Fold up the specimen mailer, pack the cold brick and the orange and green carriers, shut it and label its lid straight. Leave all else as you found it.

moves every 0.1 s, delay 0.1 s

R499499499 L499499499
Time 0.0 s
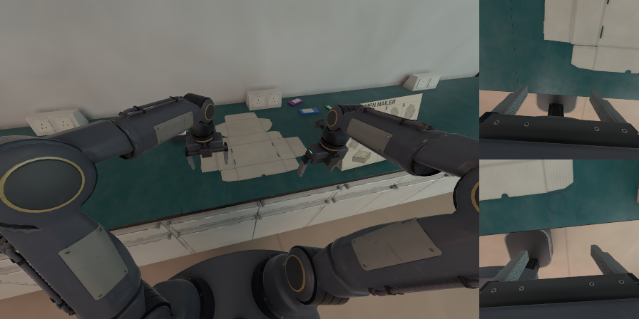C549 R570620338500600500598500520110e574536264 L473616344500600500598500520110e440539275

R500502499 L499502499
R500509499e500509501 L500510499e500509501
R500517499e500518500 L500518499e500518500
R499521499e500522500 L499521499e500522500
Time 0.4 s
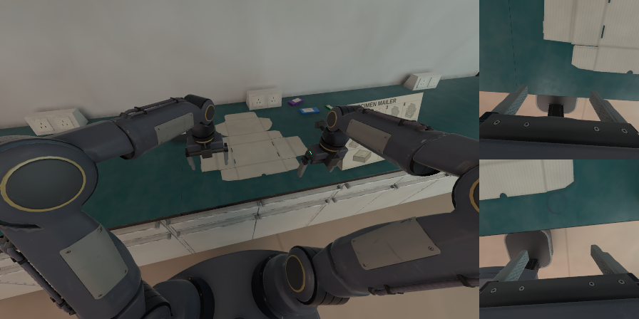C549 R570620338500600500598500520110e574535264 L473617344500600500598500520110e440538276

R499520499e500521500 L499520499e500521500
R499516499e500520499 L500516499e500520499
R500508499e500512499 L500508499e500512499
hold
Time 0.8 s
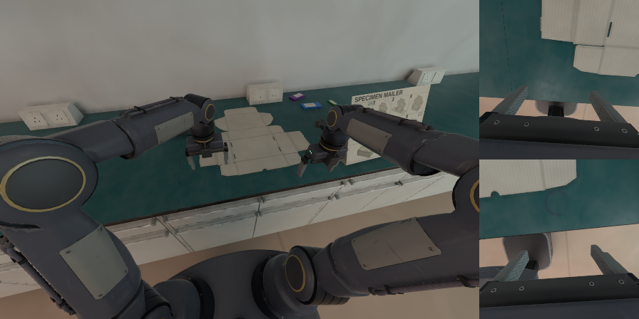C549 R570620338500600500598500520110e574536264 L473616344500600500598500520110e440539276

hold
hold
hold
hold
B499493501
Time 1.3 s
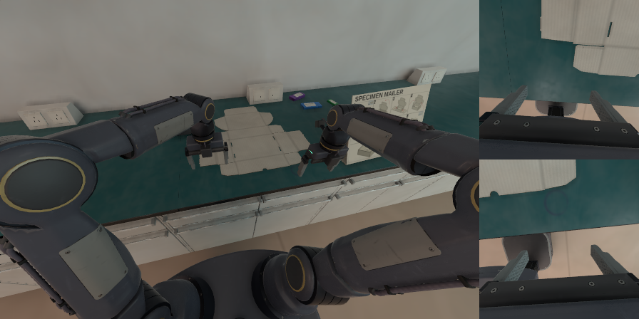C549 R570620339500600500598500520110e574536264 L473616344500600500598500520110e440539276

B496479502
B493464503
B492455503
B492457503
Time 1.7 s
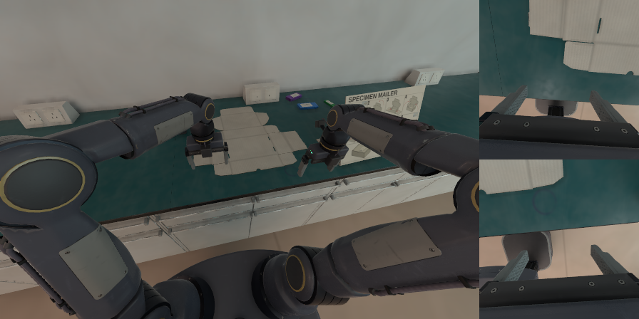C549 R570620338500600500598500520110e572536264 L473616344500600500598500520110e438539276

B494466503
B497483502
hold
hold
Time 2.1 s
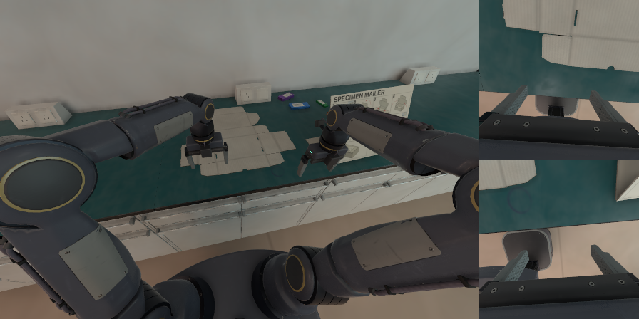C549 R569620339499600500598501520110e572536264 L472616344500600500598500520110e438539275

hold
hold
hold
hold
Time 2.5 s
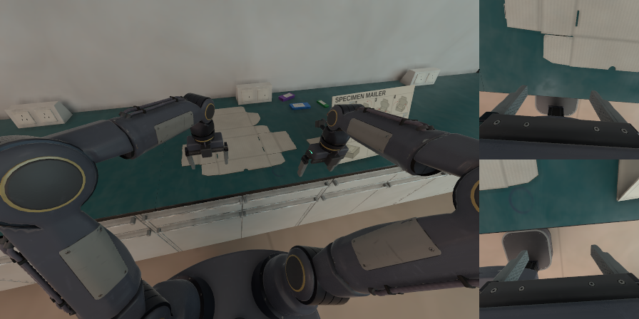C549 R570620339500600500598500520110e573536264 L473616344500600500598500520110e440539276

hold
R494501521503500500460 L489503516503500500460
R488504544505500501460 L479506534505500501460
R485506554506500501460 L474509542505500501460
R486505552507500501500 L475508540506500501500
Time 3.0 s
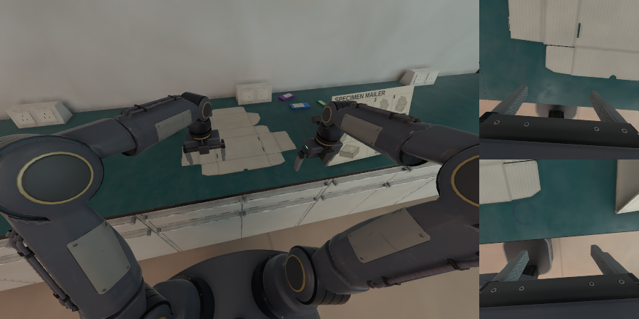C549 R568621348499600504598500520110e573537272 L468618352499600504598500520110e440541280

R486503551507500502500 L475507539507500501460
R486503551507500502460 L475507540507500501460
R486505553507500501460 L474508541507500501460
R486505553507500501460 L474508540506500502460
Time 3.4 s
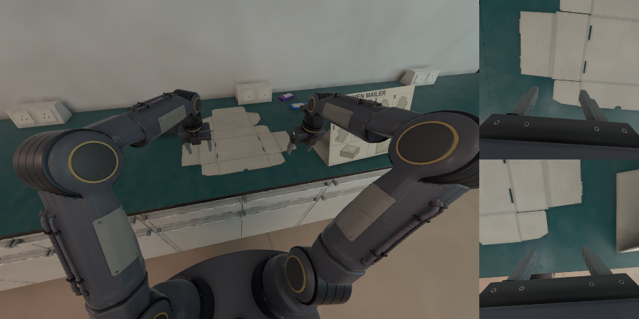C549 R562623371497599512598501520071e571541289 L458621370498599512598500520064e439547288

R486504552507500501460 L475507540506500502460
R486504552508500501460 L475507540506500501464
R486504551507500501472 L476507539506500501500
R486503551507500501500 L476507539507500501500
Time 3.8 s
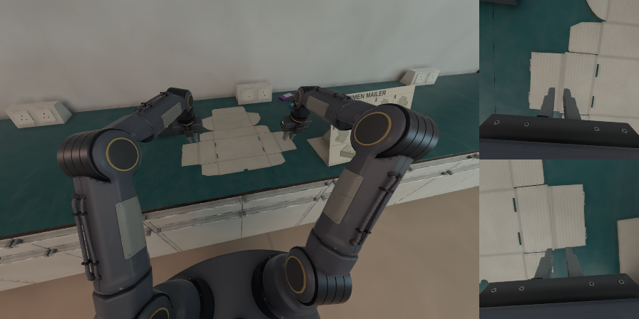C549 R556625394495597522598500520014e567548306 L447625388496598520598500520007e438556299

R486504553507500501500 L475508541507500501500
R486504551507500501500 L477507536506500501500
R486504552507500501500 L485504522504500501500
R487503548507500501500
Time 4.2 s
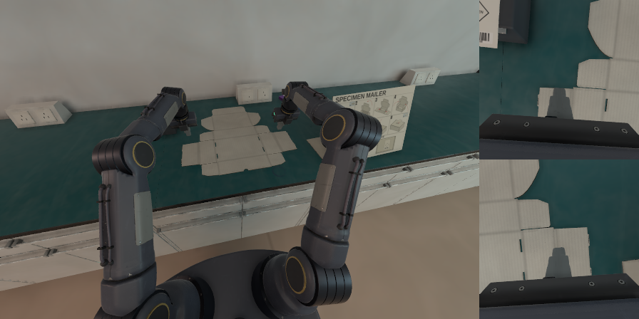C549 R550628417494595531598500520000e562560322 L436629405494596529598500520000e437569309

R492502528505500501500
R498500508
L500499498
hold
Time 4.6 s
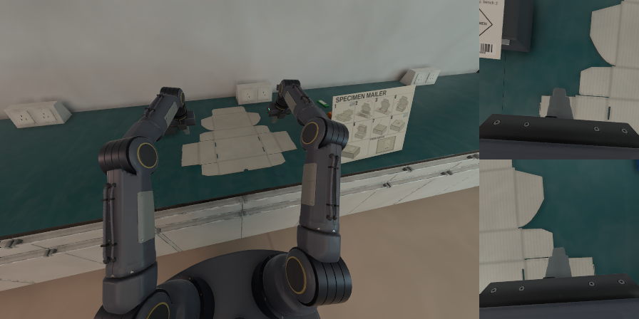C549 R547629431493593536598500520000e557571331 L435629407494595530598500520000e437570310

L500500499
hold
R499498498
L500498498
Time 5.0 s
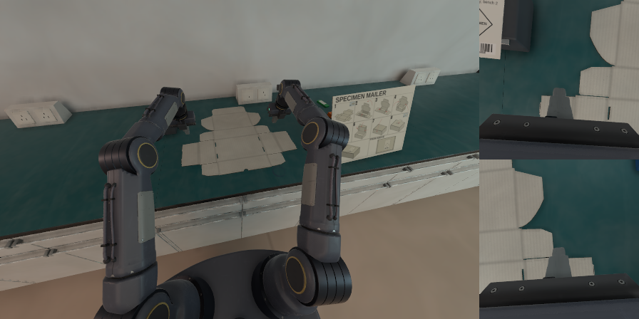C549 R547629431493593537598500520000e557571331 L435629407494595530598500520000e437570310

R500498498
hold
hold
hold
R500511499 L500512499
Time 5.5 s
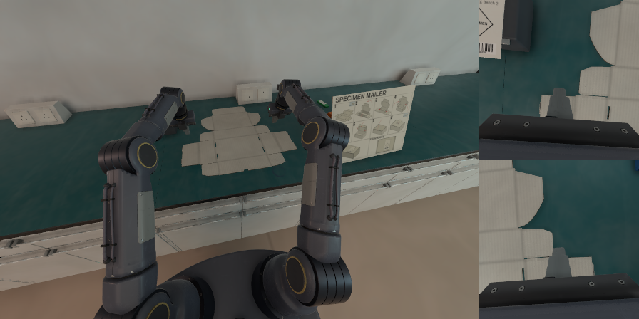C549 R547629431493593537598500520000e557571331 L435629407494595530598500520000e437570310

R500523499 L501524499
R500528500 L500529499
R500526500 L500526499
R500522499 L500522499
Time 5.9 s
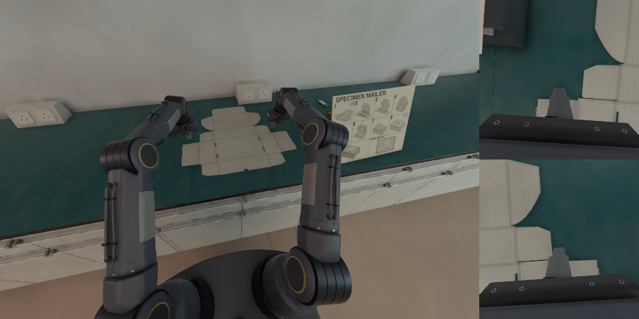C549 R547638431493593537598500520000e558572331 L436639407494595530598500520000e437571311

R500516497 L499516497
R495508488498500499500 L494508487498500499500
R489505477494500499500 L489506477495500499500
R484505470492499499500 L485506470493499499500
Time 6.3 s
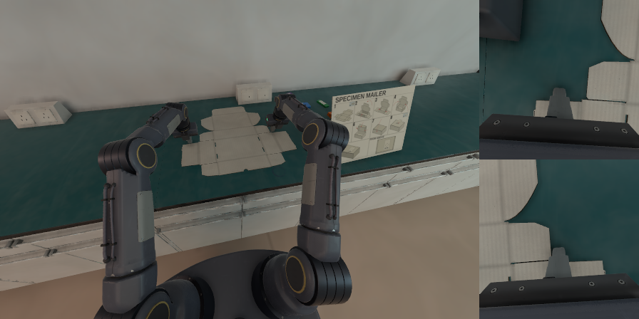C549 R546643429494593536598499519000e558573331 L435643405495595530598499520000e435571311

R482505467492499499500 L484506467493499500500
R481505467491500499500 L483506467492500500500
R481505467490500500500 L483506467492500499500
R480505467490499500500 L482506468492500500500
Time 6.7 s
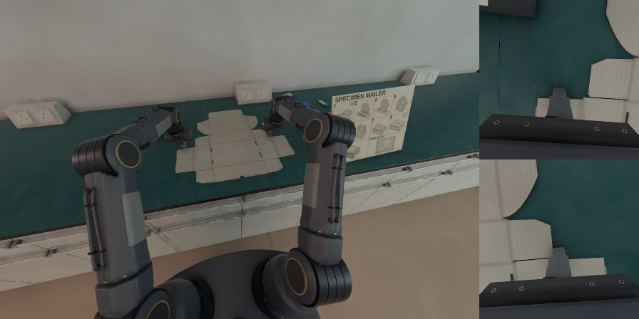C549 R540643418496596529598498519000e556565327 L430643394497597523598498520000e430565305

R481505467490499500500 L483506469492500500500
R481505467490499500500 L482506467491500500500
R481505468491500499500 L482506467491500500500
R480505467492500499500 L483506467491500500500
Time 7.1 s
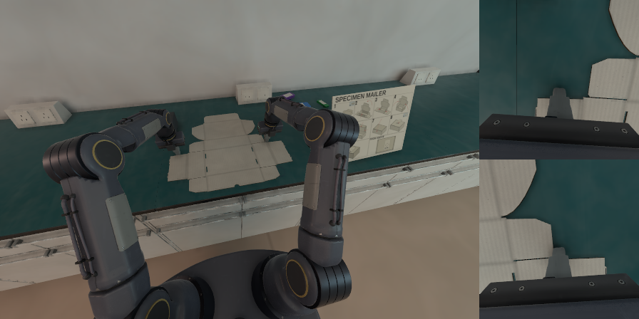C549 R535644407497598518598499520000e554561324 L424644383499599516598498519000e426560300

R481505468492500499500 L484506468492499500500
R481505468491499500500 L484506469492499500500
R482505469491499500500 L484506469492500500500
R482505468491500499500 L485506470492501500500
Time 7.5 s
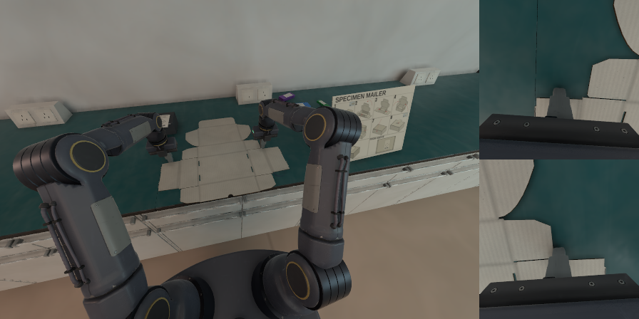C549 R529644396499600509598499520000e552558321 L419644372500600508598498520000e422556295

R483505469492500499500 L485506469492500500500
R489505480 L489506479
hold
R496504493
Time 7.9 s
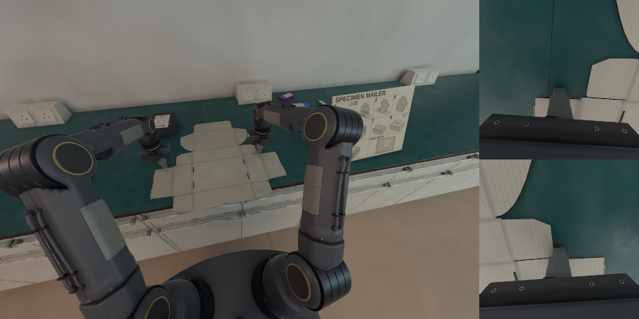C549 R524644388500600502598499520000e550555319 L415644364501600502598499520000e420554291

hold
R497502495 L497504495
R500492499 L498495498
R500482499499500500540 L500486503499500499500
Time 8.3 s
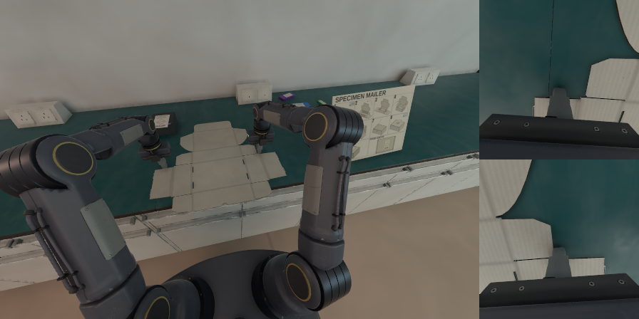C549 R524644387500600501598500520000e550555318 L415644364500600501598499520000e420554291

R492481485503500501540 L503483511502500493500
R481489465508500502540 L503489514504499487500
R475494454510500502540 L501493514505498483500
R474494453510500502540 L501494514506498482500
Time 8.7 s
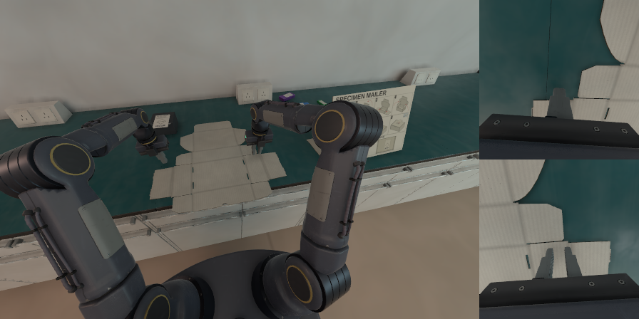C549 R519638378498600508598500520026e552549311 L416639369514599504597486521000e418555291

R474494454509500502540 L501494515506499483500
R474495453509500502540 L501494515506499483500
R475495454509500502540 L501494515506498483500
R475495455509500502533 L502494515506498483500
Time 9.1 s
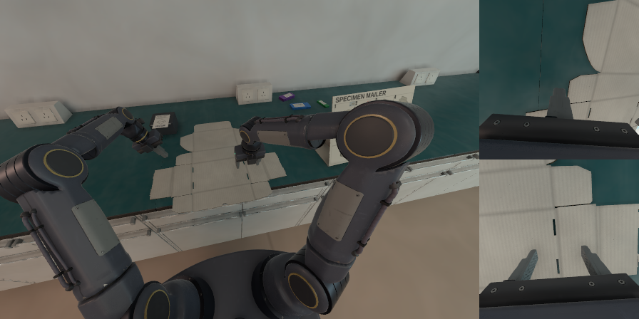C549 R508636358496597523598500520084e553539295 L416636375538591513589460521000e409561293

R475495455509500502500 L502494514506499483500
R475495454509500502500 L501495514506499483500
R475497454510500503500 L501494514506498482500
R475502455510500503500 L502494515506498483500
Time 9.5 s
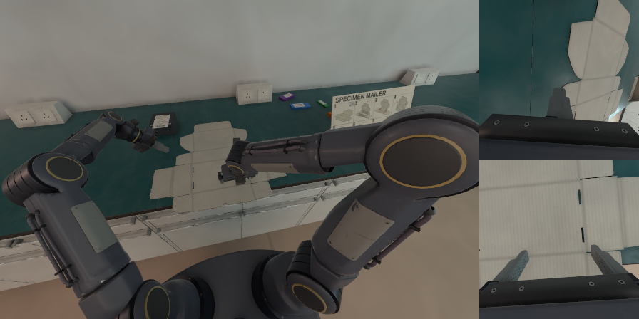C549 R497634338493593537598499520109e554535283 L416634382560577521575437518000e402570295

R475512457509500502500e482497494 L502494515506499483500
R478521464508500502500 L502494515506499483500
R487522478505500502500 L501495515506498483500
R497516492 L501494514506498483500
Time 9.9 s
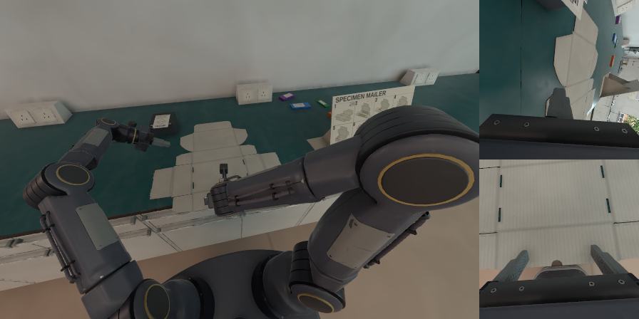C549 R487640322490587549598500521109e547533278 L417631389577557528556418513000e397581299

R501512499 L502493514505498483500
R502509501 L502494513505498484500
R501508502 L502496508504499490500
R501507502
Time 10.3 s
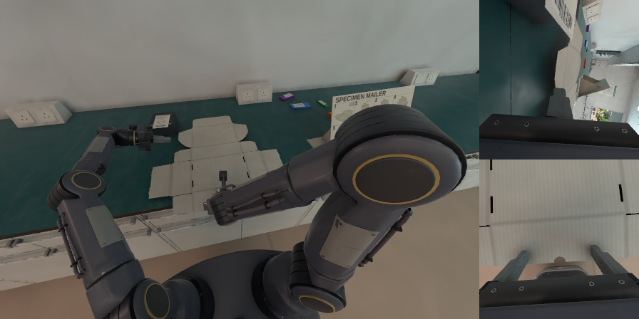C549 R486645321490586549598500521109e541534279 L417629395587535534534406507000e394594303

R501505502
hold
hold
hold
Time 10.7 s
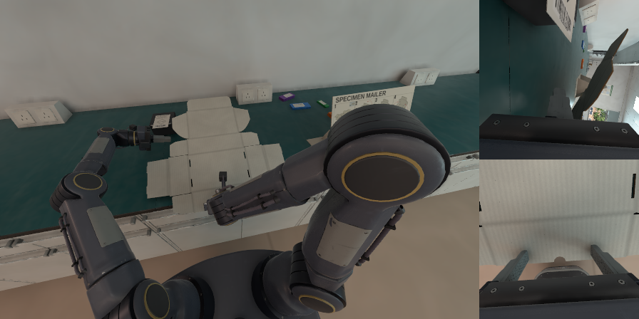C549 R486646322490586549598500521109e539534280 L417629395588533534533406507000e394596303

hold
hold
L502499499
hold
hold
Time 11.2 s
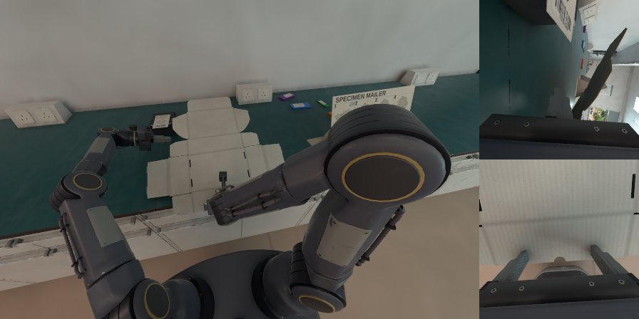C549 R486646322490586549598500521109e539534280 L417629395588534534533406507000e394596303

hold
L517499503
L533499506
L539499507
L537499507
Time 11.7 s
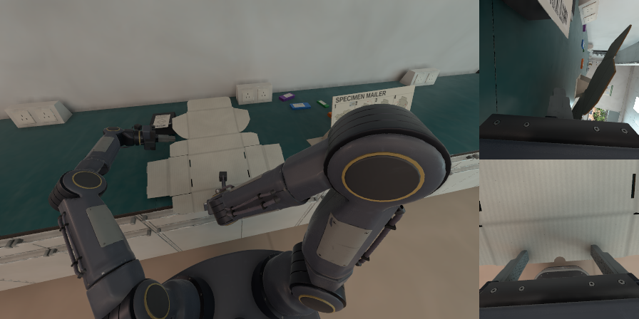C549 R486646322490586549598500521110e539534280 L424629397588533534533406507000e395593303

L538499508
R501500500 L536498507
R501496496 L522499504
R500490494 L507499500500500500500
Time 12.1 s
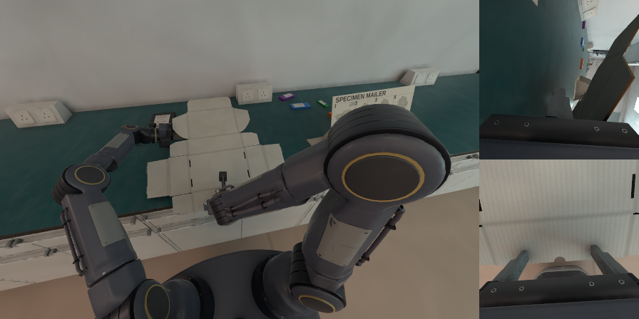C549 R486646322490586549598500521109e539534280 L440629400588533534533406507000e399590305

R498477504
R496466518
R494472534
R491483546
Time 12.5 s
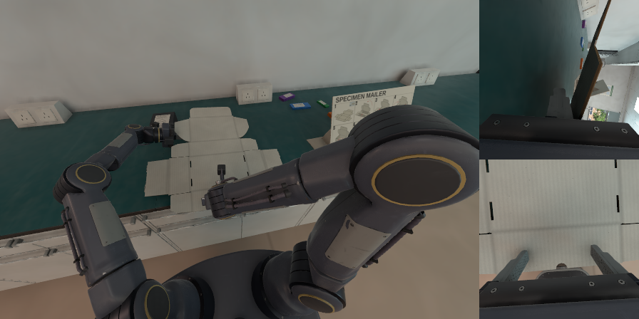C549 R485637324490587549598500520109e546533278 L442629401588533534533406507000e400589305

R490489551 L500500500
R491491550
R492505543
R494520533 L501499498
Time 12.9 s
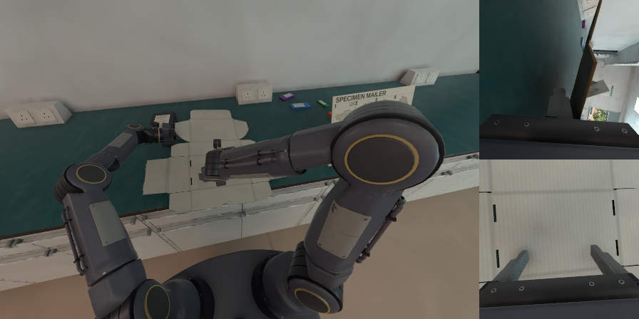C549 R481631345490587549598500520109e543535286 L442629401588533534533406507000e400589305

R497525518 L502499495
R500523505 L503498493
R500519499 L503497491
R501518498 L503497492
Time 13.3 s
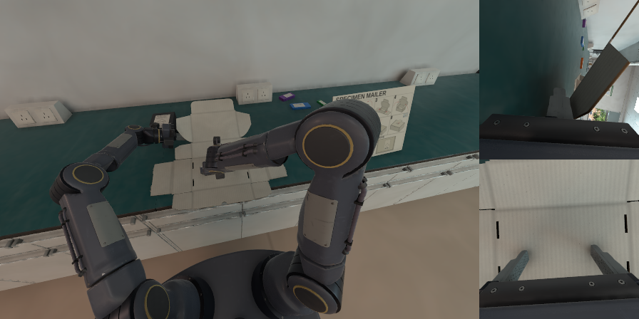C549 R479640355490586549598500520109e535539293 L442630399588533534533406507000e399588304

R501514497 L503498495
hold
R501511497
hold
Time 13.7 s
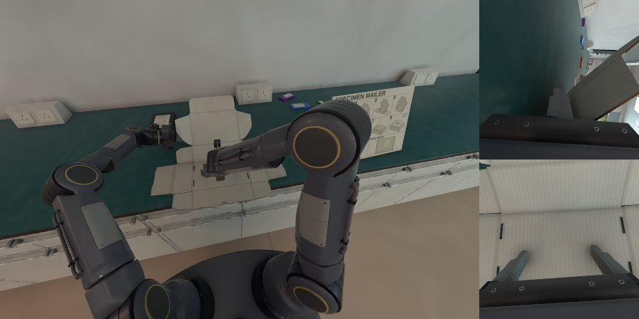C549 R479642356489586550598500520109e533539294 L443629397588533534533406507000e398586303

L502497499500501499500
L503483495500503495500
R501510497 L504469488501504490500
L505468477502505488500
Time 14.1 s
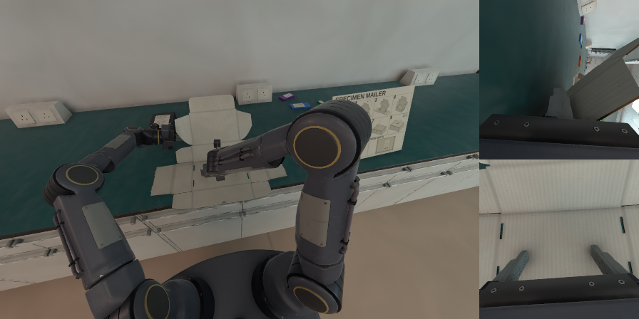C549 R479642356489586551598500520109e533539294 L443626397590530532530405506000e397587303

R501510497500500500500 L506475466502505488500
R501509497506500501500 L507483460501504493500
R501509497511500502500 L507490458
R501508497514500502500 L507496458
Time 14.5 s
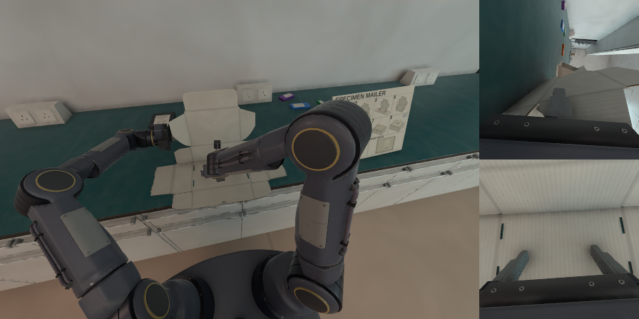C549 R478642356489583555598500520109e531539291 L445616384595516527516401502000e391581294

R502508496514500502500 L507501460
R502508496514501502500 L507504462
R502508496512501502500 L507507462
R501508496507500501500 L507512463
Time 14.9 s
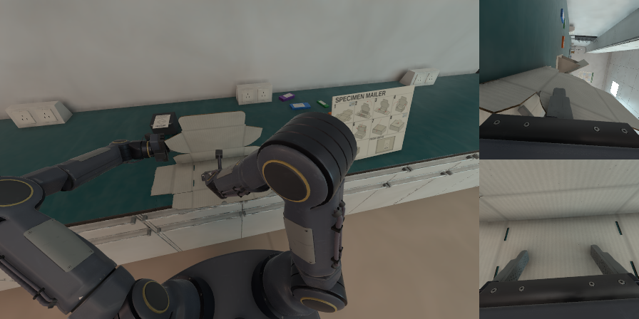C549 R479642355485567573598500520109e520538282 L448616367595516527515401502000e387572281

R502508497 L507514467
L505510480
L502503493
hold
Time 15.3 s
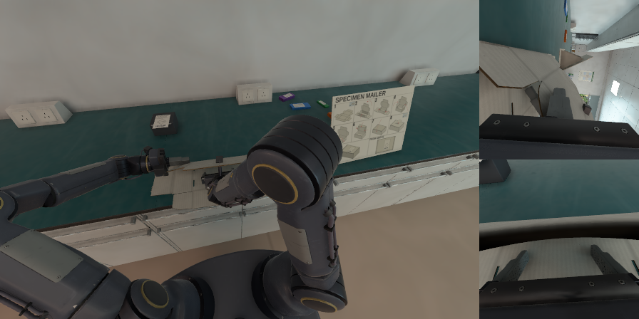C549 R478641355484560578598500520109e518539282 L451621354595515527515401502000e385569274

hold
L501499500500500500500
L501498502
L499491513
L496484526
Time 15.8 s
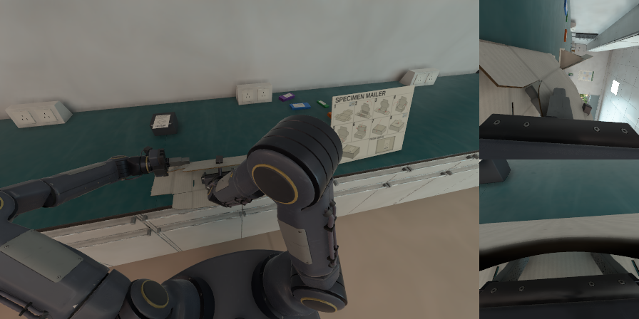C549 R478641355484560578598500520109e518539282 L450620354595515527515401502000e385569274

L492485534
L487489536
L481495534499500504500
L475500530498500508500
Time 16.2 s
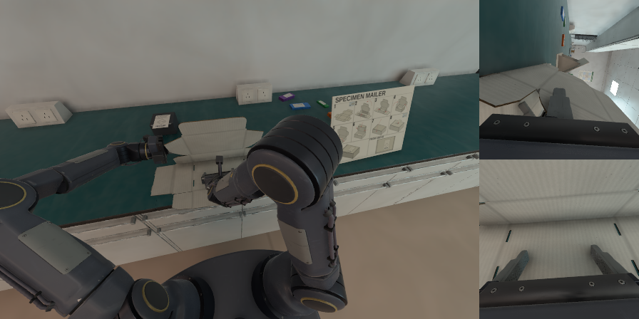C549 R478641355484560578598500520109e518539282 L446615368595516527515401502000e387572282

L466503526498499511500
R502506497 L459506520498499514500
R502494497 L455508516498500517500
R505481499497499500460 L459508509497500517500
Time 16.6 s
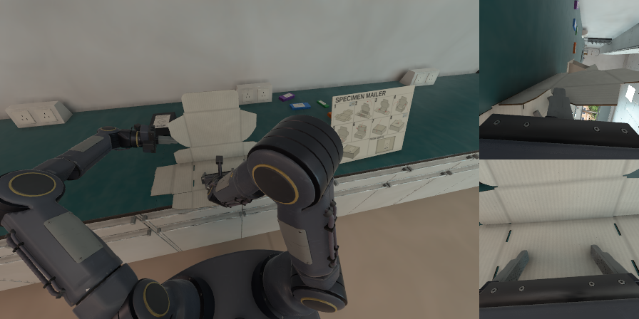C549 R478641355484560578598500520109e518539282 L431616379591532526531405506000e391576290

R518478504494497504460 L479504491497500516500
R531486507489496507460 L502501475498500514500
R529493506490497507500e537493501 L510499476499500510500
R517496504494498504460 L506500485499500506500
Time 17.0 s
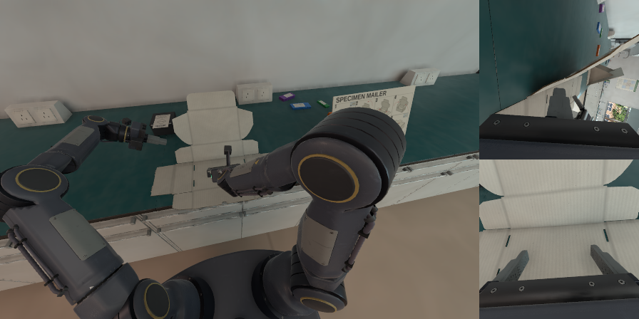C549 R486635356478567571597507523103e534535280 L422619376581553524553415509000e394571288

R512498503495499502460 L502501489499501504500
R512498503496499502460 L504500490499501503500
R512498502496498503460 L505499489499500503500
R513498502496499503460e507499498 L505499489499500504500
